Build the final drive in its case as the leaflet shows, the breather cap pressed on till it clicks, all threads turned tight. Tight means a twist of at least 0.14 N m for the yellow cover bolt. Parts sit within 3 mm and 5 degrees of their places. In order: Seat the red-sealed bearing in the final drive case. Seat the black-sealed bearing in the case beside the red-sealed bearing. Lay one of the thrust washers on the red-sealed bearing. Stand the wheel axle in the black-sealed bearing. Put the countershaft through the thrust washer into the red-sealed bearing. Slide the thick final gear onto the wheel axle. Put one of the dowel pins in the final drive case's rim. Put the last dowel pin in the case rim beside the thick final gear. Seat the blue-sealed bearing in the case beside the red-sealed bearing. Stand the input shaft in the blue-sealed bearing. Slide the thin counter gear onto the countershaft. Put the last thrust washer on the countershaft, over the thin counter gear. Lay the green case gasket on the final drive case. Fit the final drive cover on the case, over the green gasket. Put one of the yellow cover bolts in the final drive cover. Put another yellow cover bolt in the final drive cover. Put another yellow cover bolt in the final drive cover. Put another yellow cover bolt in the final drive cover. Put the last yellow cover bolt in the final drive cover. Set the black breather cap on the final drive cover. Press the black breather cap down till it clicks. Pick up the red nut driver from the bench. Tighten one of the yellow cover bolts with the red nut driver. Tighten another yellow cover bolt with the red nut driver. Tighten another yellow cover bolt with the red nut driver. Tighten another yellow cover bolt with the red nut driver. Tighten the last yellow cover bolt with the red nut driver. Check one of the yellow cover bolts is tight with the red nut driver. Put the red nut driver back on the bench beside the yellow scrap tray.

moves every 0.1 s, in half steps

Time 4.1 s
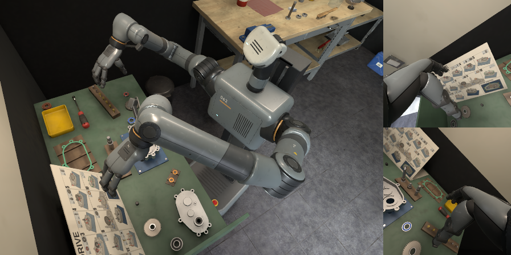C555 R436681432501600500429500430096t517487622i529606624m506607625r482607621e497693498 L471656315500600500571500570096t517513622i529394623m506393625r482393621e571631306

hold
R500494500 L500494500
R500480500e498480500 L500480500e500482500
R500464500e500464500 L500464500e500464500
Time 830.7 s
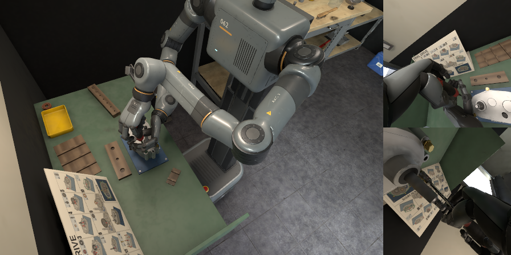C555 R466691356413501451549515414003t517537624i524556625m506557624r487557621e496670487 L471669361512599507555488583051t517487624i527419625m506419625r487459567e551619321

L496456498
L494450498
L494452498
L496458498
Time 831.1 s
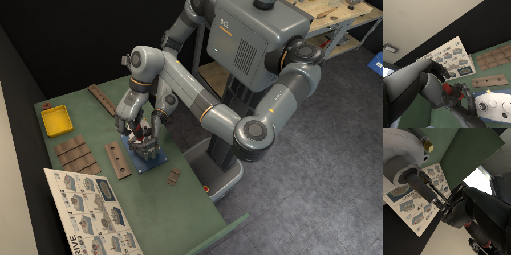C555 R466691356413501451549515414003t517537624i524556625m506557624r487557621e496670487 L470659360512599506555488583051t517487624i527419625m506419625r487459567e549615321

L496468498e496472498
L498480498e498474498
Le500484498
L500498500
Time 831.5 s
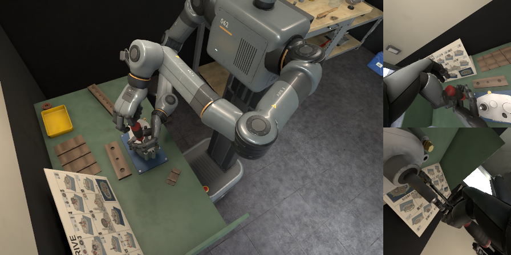C555 R466691356413501451549515414003t517537624i524556625m506557624r487557621e496670487 L470655360512599506555488583051t517487624i527419625m506419625r487459567e549610321

hold
hold
L504498498502504502500i500501500m500501500
L506498494504506504500
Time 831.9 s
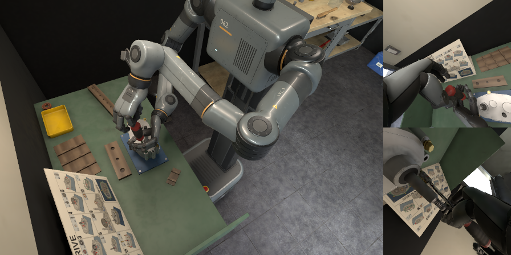C555 R466691356413501451549515414003t517537624i524556625m506557624r487557621e496670487 L470655360511599507557488582051t517487624i527420625m506420625r487459567e550610320

L509498491504508504500
L509500493504508504500t500499500
L506508496t500495500i500502500m500502500r500500499
L504516500t500498500r500501500
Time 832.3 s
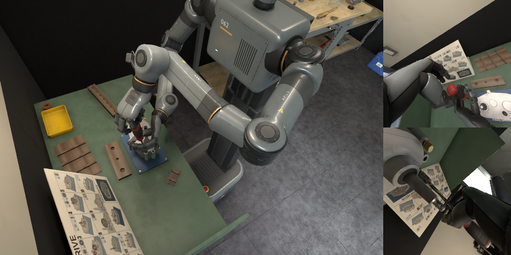C555 R467691356413501450549515414003t517537624i524556625m506557624r487557621e496670487 L471656359509599509560488579047t517485624i526421625m506421625r487459567e554611317

L502522502t500497500r500500499
L502522502t501495499i500503500m500503499r500500498
L502520502t500499500i500501500m500501500r500499500
L502514502t500496500i500502500m500502500r500500499
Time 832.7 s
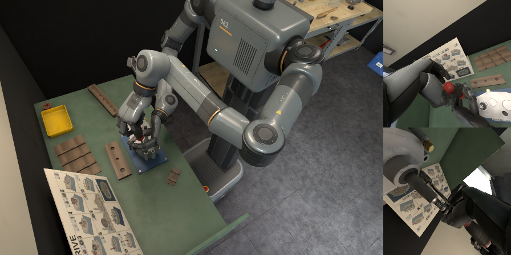C555 R466691356413501451549515414003t517537624i524556625m506557624r487557621e496670487 L472661359509599509560488579042t517482624i526423625m506423624r487459566e554613317

L502510500t500499500i500502500r500500501
L500506500i500501500
Lt500495499i500503500m500503500r500500499
Lt500499500i500501500m500500501r500500501
